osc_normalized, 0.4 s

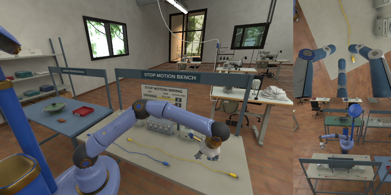R 346 -505 1062, 42 12 -90, 67 -72 21, 32, tips 0 -24 146, 21 12 146, -21 12 146. Base. Camera -237 -474 1604, 84 40 -37, 42 -91 -5

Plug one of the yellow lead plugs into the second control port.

[0.185, -0.214, -0.184, 0.011, -0.079, -0.421, 0.54, 0.000, 0.000, 0.000, 0.000, 0.000, 0.000, 0.000, 0.000, 0.000, 0.000, 0.000, 0.000]
